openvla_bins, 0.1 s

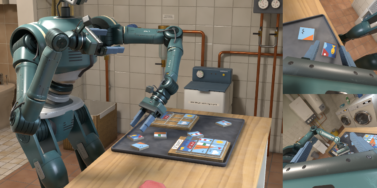R -102 -184 1504, 79 -6 61, 53 58 -62, 110. L -13 127 1732, -60 77 -22, -57 -22 79, 58. Base. Camera 1426, 0 -97 -26

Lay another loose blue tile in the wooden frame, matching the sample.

128 128 128 128 128 128 255 127 129 127 128 130 129 134 128 128 128
